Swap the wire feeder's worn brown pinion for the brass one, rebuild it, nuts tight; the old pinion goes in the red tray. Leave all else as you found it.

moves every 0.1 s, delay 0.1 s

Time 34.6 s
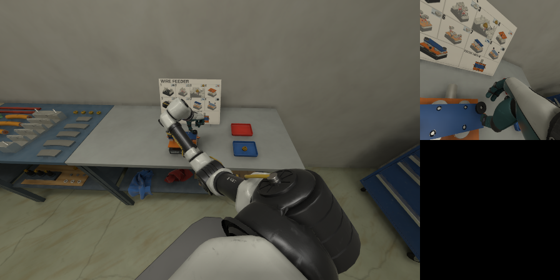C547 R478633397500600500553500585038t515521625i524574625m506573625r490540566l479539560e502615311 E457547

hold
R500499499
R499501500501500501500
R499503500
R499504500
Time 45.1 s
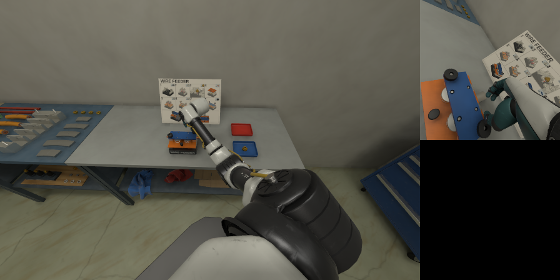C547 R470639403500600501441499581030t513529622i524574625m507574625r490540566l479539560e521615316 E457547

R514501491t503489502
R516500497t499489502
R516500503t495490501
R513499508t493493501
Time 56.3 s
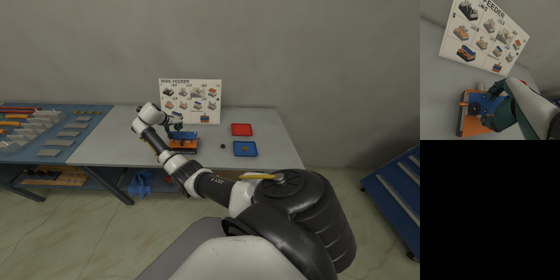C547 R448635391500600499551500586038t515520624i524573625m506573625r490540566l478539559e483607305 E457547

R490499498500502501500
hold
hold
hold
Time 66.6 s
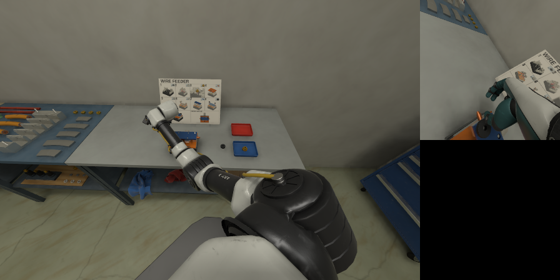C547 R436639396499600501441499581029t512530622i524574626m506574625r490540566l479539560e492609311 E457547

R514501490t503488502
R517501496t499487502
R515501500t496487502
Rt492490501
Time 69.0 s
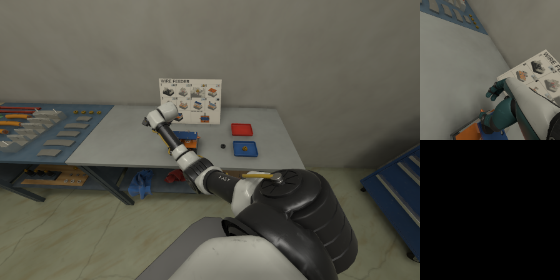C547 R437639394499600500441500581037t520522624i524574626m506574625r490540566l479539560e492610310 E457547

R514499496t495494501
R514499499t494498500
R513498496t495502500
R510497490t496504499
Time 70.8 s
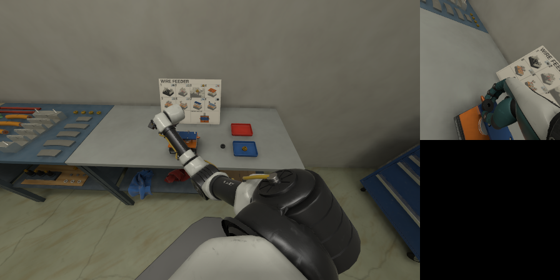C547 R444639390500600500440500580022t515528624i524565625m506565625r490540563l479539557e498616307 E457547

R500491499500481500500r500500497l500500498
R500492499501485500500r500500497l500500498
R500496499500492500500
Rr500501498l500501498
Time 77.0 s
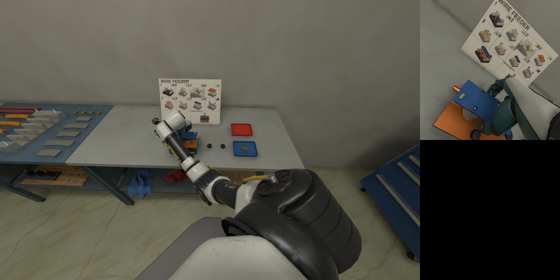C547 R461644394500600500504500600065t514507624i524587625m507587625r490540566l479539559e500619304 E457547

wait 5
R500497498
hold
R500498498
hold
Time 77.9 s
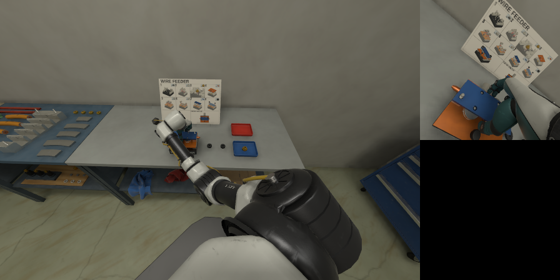C547 R461644394500600500504500600065t514507624i524587625m507587625r490540566l479539559e500619304 E457547

Rt501506500i500494500m500494500
Rt501502500i500499500m500499500
Rt501510500i500496500m500496500r500500499l500500499
Rt500504500i500495500m500495500r500500501l500500501
Rt500504500i500495500l500500501
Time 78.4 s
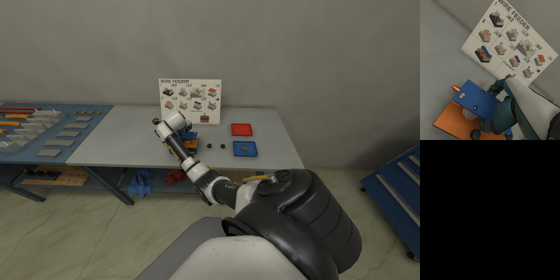C547 R461644394500600500504500600056t515512625i524583626m507583625r490540565l479539559e501619304 E457547

Rt500504500i500498500m500498500r499500500
Rt501515499i499495500m500495499r500500497l500500498
Rt501523496i499491499m499491498l501500497
R500497499t501524496i499490499m499490498r500500497
R500491499t501524495i499487498m500488497r500500497l501501497
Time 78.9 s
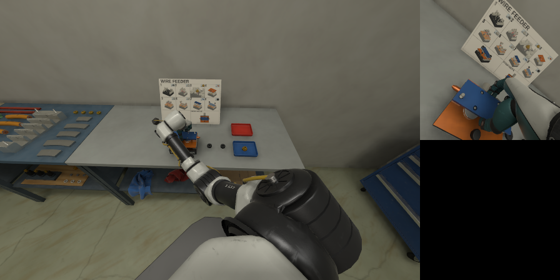C547 R461644394500600500504500600053t515514625i524582626m506582625r490540564l479539558e501619304 E457547

R500482499m500487497r500500497
R501473499r500500497l500500498
R503469498r500500497l500500498
R512477497
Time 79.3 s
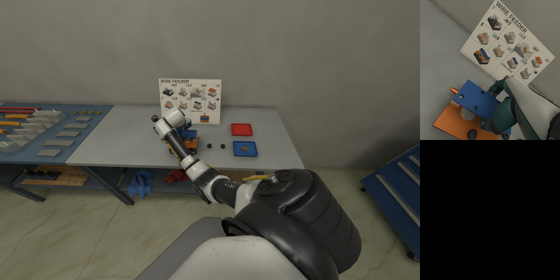C547 R461639394500600500504500600052t515514624i524581625m506581625r490540561l479540555e500618305 E457547

R524487497r500501497l500501498
R541495497
R553497496
R560498496r500501499l500501499
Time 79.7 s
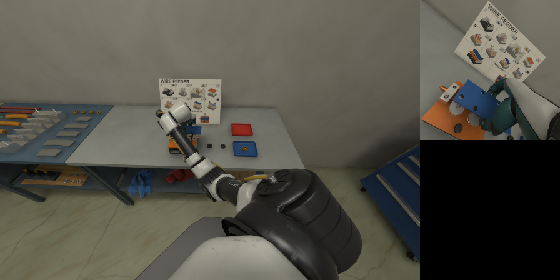C547 R471633393500600500504500600052t515514624i524581625m506581625r490541558l479540552e508620307 E457547

R561498495
R560502495
R555508495t502524496r499501499l500501499
R543521496
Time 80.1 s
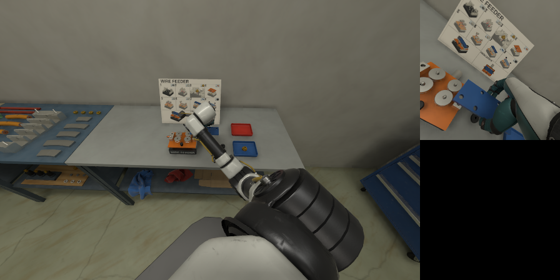C547 R495634392500600500504500600052t515514624i524581625m506581625r490542557l478541552e537622309 E457547

R530534497
R515543497
R505543499
R500539499
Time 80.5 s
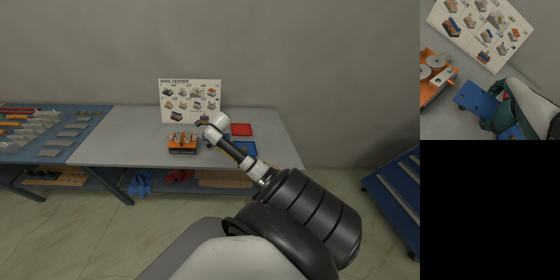C547 R509647391500600500504500600052t515513624i524581625m506581625r490542556l478542551e556619305 E457547

R499530499
R500519499
R500511499
R500503499
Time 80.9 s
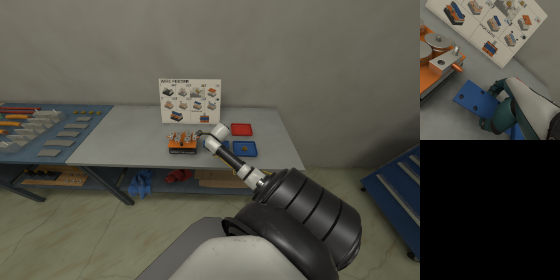C547 R509661391500600500504500600053t515513624i524581625m506581625r490542556l478542551e554623300 E457547

hold
R499498499
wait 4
R499499500
hold
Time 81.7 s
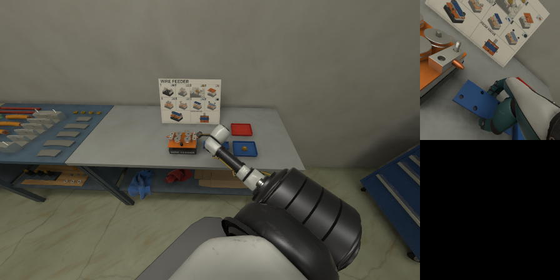C547 R509662391500600500504500600052t515513624i524581625m506581625r490542556l478542551e553623299 E457547

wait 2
R499498499t501513499i500494500m500494499
R499497499t501500500i500500501m500499500
R499496499t500498500i500502500m500502500
R499495499t500496500i500504500m500504500
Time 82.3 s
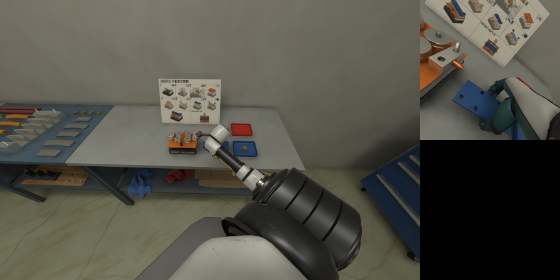C547 R509662391500600500504500600055t515512625i524582626m506582625r490542556l478542551e553623299 E457547

R498489499t500494500i500506500m500507500r500499502l500499501
R496482499i500504500m500504500r501497503l501498505
R486469500t500498500r500499506l500499503
R473458501r500500504l501498505
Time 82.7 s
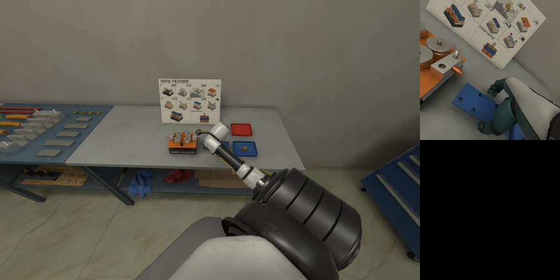C547 R508657391500600500504500600066t515506625i524587626m506587625r490540559l478541554e553623300 E457547

R458454503r500500503l500500503
R447456503r500500502l500500502
R445467503r500500502l500500502
R451480502r500500502
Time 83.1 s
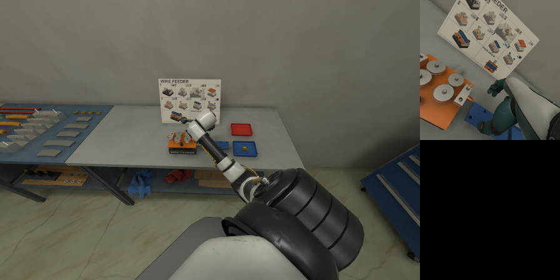C547 R490639392500600500504500600066t515506625i524587626m506587625r490540563l478540557e534624306 E457547

R466491501r500500502
R480496500r500500502
R492498499l501499501
hold
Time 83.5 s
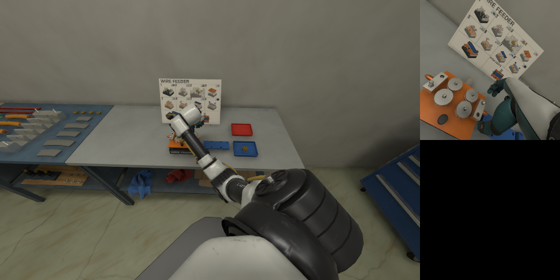C547 R478636393500600500504500600066t515506625i524587626m506587625r490540565l478540559e516622307 E457547

hold
hold
hold
R499498498
hold
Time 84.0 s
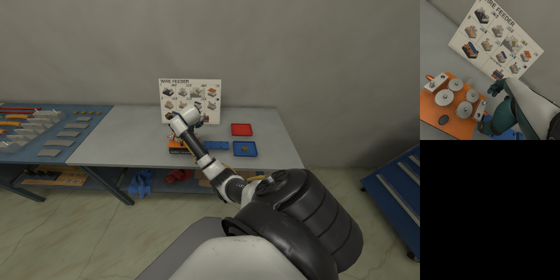C547 R477636393500600500504500600066t515506625i524587626m506587625r490540566l479539560e515622307 E457547

R500498498
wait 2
Ri500501500m500499500
Rt500496500i498505500m499487496
Rt500489500i495512500m498466480
Rt500484499i493515499m499462462
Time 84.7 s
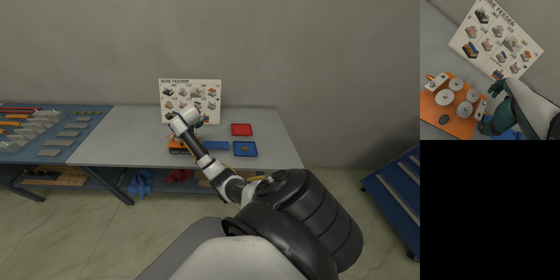C547 R477636393500600500504500600065t515504625i523591626m506578623r490540566l479539560e515622306 E457547

Rt500486498i494512498m501473460
hold
hold
Rm501500494
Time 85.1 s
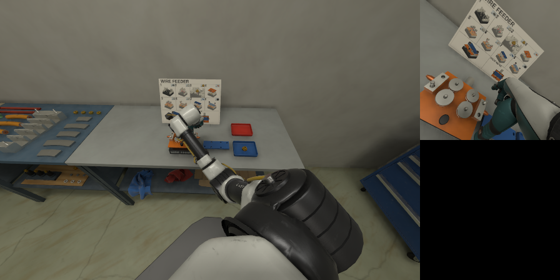C547 R477636393500600500504500600071t515488623i516605624m506543580r490540566l479539560e515622306 E457547

hold
R500501499t500517502i499489502
R500507499m500500499
R500515498t500514501i500487501
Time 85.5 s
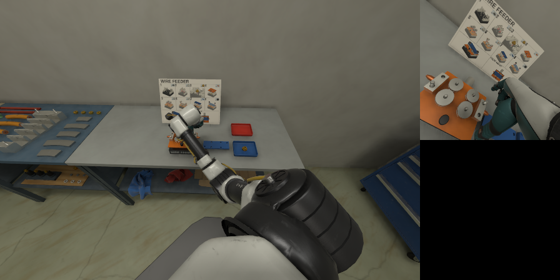C547 R477637393500600500504500600059t515497625i515598626m507544575r490540566l479539560e515622306 E457547

R500521498t500510500i500490500
R500521498t500504500i500490500
R500515499t500504500i500497500
R500507499i500497500
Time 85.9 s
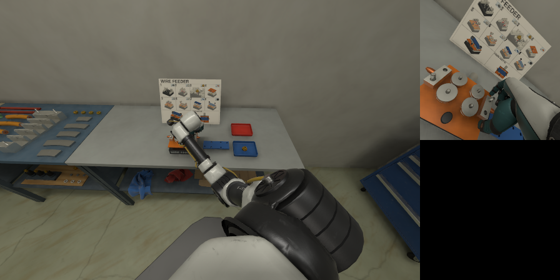C547 R477646393500600500504500600041t515508625i515585626m506544575r490540566l479539560e516624304 E457547

Rm500500499
Rt501509499i501491499m500500497r500500498l500501498
Rt500502500i500498500m500500499r500501500l500501500
Rt500498500i500502500m500500501r500500501l500500501
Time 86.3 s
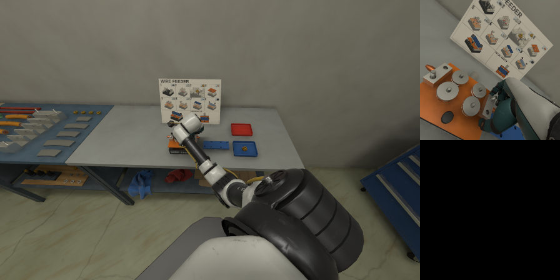C547 R477647393500600500504500600033t516514624i515580625m506544573r490540565l479539559e516624303 E457547

Rt499496500
hold
hold
R501498499
hold
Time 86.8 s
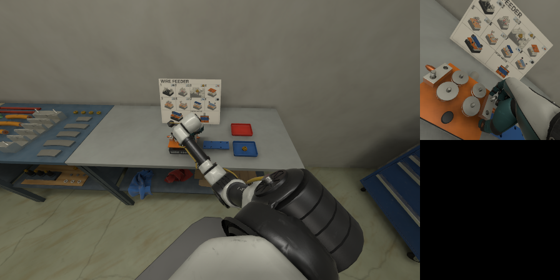C547 R477647393500600500504500600038t515510624i515583626m506544574r490540566l479539560e516624303 E457547

R500498499
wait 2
Rt500506500i500490500
hold
Ri500495500
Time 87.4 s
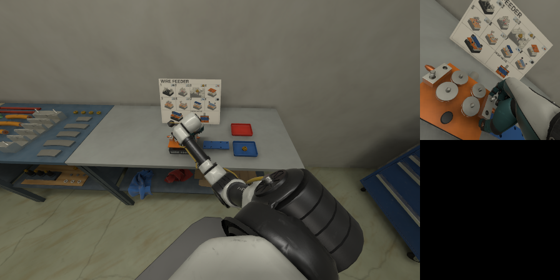C547 R478647393500600500504500600033t515513624i515578626m506544574r490540566l479539560e516624303 E457547

Ri500496499
Rt501510499i501488498m500500498r500500498l500500498
Rt501518497i502481496m500500497r500500497l501500497
R500494498t502520497i503479496m500500497r500500497
R500487498t501521496i502478495m500500497r500500497l501501497
R500477498m500500497r500500497
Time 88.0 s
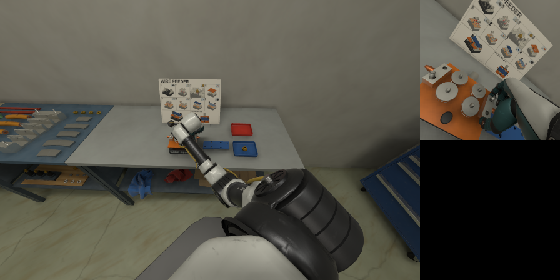C547 R478646393500600500504500600030t515515624i516577625m506544571r490540563l479539557e516624303 E457547

R500469498m500500497r500500497l500500498
R500468498m500500497r500500497l500500498
R500472499
R504481496m500500497r500501497l500501498
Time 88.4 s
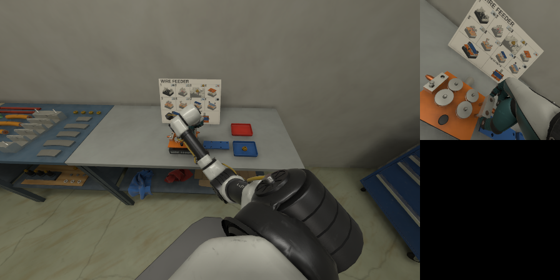C547 R478635393500600500504500600030t515515624i514576625m506544567r490540560l479540554e515622306 E457547

R512491491
R525502484m500500497l500501498
R538513477m500501498r499501499
R547525472
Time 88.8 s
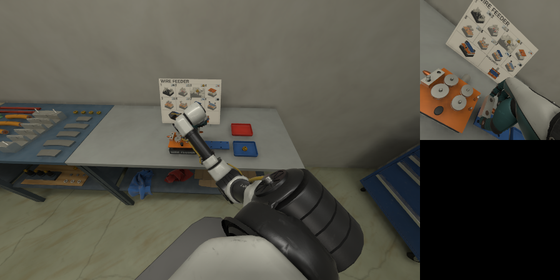C547 R485634389500600500504500600030t515515624i514576625m506544564r490541557l478541552e521623306 E457547

R550537469
R550544468r500501499l500501499
R547544470
R539539475
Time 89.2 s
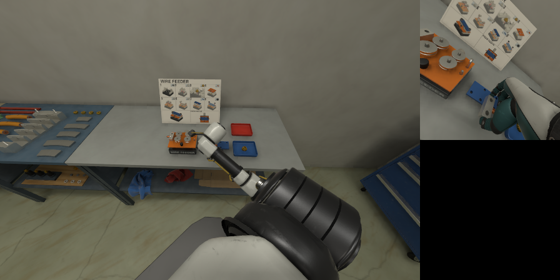C547 R505650377500600500504500600030t515515624i514576625m506545563r490542556l478542551e551626295 E457547

R529533481
R517524488
R508515495
R501508498
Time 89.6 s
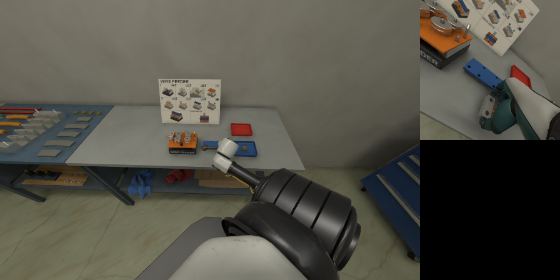C547 R516663370500600500504500600030t515515624i514576625m506545563r490542556l478542551e570620287 E457547

hold
Rt500520496r500501500
hold
hold
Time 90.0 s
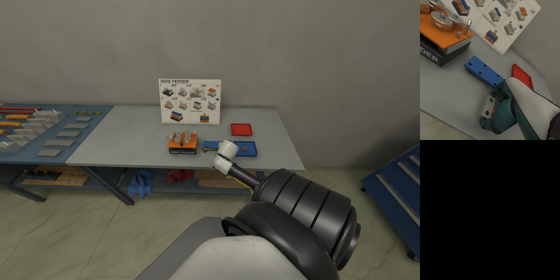C547 R516664370500600500504500600030t514515624i514576625m506545563r490543556l478542551e571621286 E457547

hold
R499499500
R499500501
hold
hold
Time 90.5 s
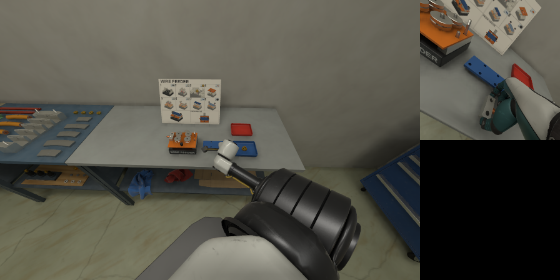C547 R516664370500600500504500600030t514515624i514576625m506545563r490543556l478542551e571621286 E457547

hold
R499499500t500511499i502489499
R499498500t500501500i500500501
R498497500t500498500i500502500
R498495500t500496500i499504500
R499490499t500495500i500505499m500499503r500499502l500499501
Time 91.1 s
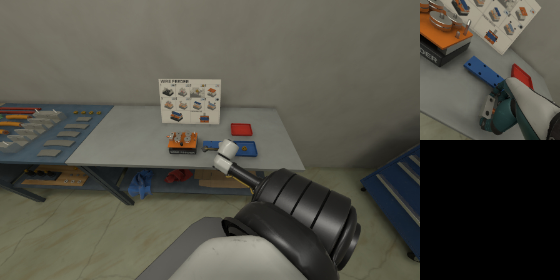C547 R516664370500600500504500600033t514513624i514578626m506545563r490543556l478542551e571621286 E457547

R498482500t501496500i501505500m500500506r500500504l501497503
R492470502t501499500i501503500m500499507r500499504l500499504
R483459505t501501500i501501500m500500506r500497504l500499503
R469452510m500500505r500498504l501499505
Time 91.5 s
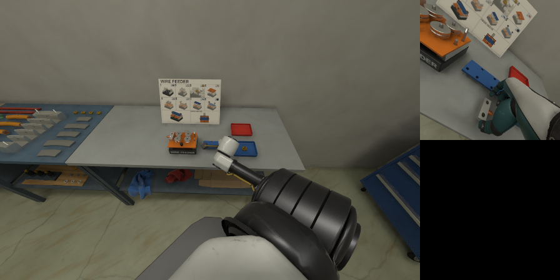C547 R515657371500600500504500600040t514509624i515584625m506544569r490542560l478540553e572619289 E457547

R456453514r500498503
R447463517r500500502l501500504
R442474518r500500502l500500502
R442487518
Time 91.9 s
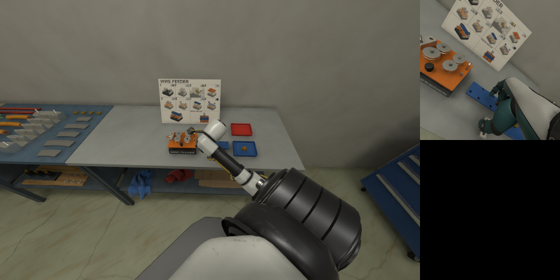C547 R499639376499600500504500600039t515510624i515584625m506544574r490540564l479539558e546626297 E457547

R442495518r500500502
R443498518
R443498518
R443498518501499500500m500500501
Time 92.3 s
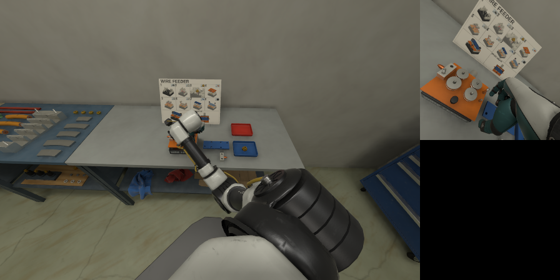C547 R476636384500600499504501600039t515510624i515584625m506544574r490540566l479539560e513625300 E457547

R444499517
R450499515
R458499513
R470499509
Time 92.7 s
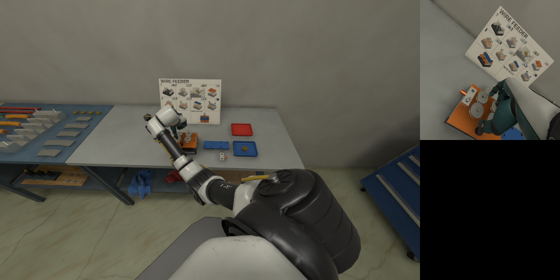C547 R453636391501600499503501600039t515510624i515584625m506544575r490540566l479539560e493615304 E457547

R482499505
R492499501
R498498500
hold
